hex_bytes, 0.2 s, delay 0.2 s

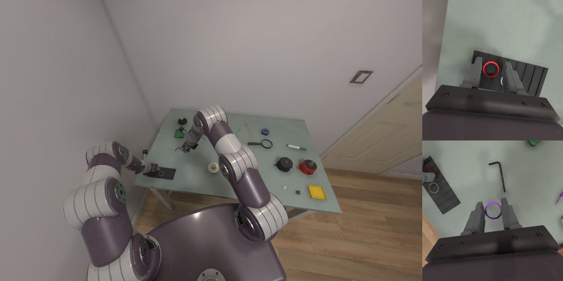R -159 748 537, -37 91 21, 49 -1 87, 34. L -368 835 440, 3 90 43, 100 0 -7, 42. Base. Camera 865, 0 78 63, 100 0 0

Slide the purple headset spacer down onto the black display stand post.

800800800800800800BD87F57F78358008008008E5800800800
